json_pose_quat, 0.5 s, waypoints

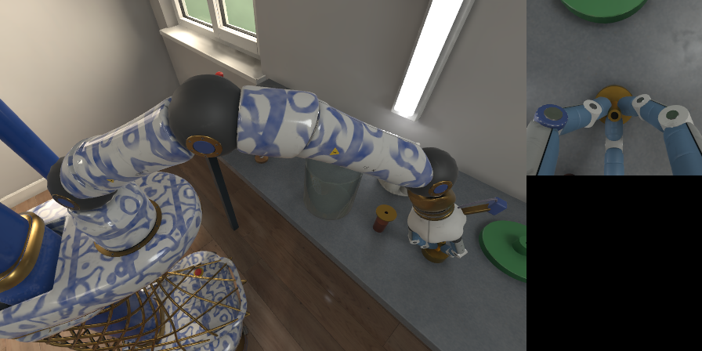R 689 -320 49, 39 -20 -90, -79 -57 -22, 8, tips 0 -12 146, 11 6 146, -10 5 145. Base. Camera 293 -421 572, 18 64 -75, 93 -37 -9
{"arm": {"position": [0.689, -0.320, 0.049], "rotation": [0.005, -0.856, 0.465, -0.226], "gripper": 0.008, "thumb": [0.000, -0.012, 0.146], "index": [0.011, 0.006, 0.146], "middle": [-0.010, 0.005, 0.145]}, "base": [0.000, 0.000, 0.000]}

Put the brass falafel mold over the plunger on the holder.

{"arm": {"position": [0.689, -0.320, 0.083], "gripper": 0.000, "thumb": [0.000, -0.002, 0.140], "index": [-0.003, -0.002, 0.137], "middle": [0.003, -0.002, 0.137]}}
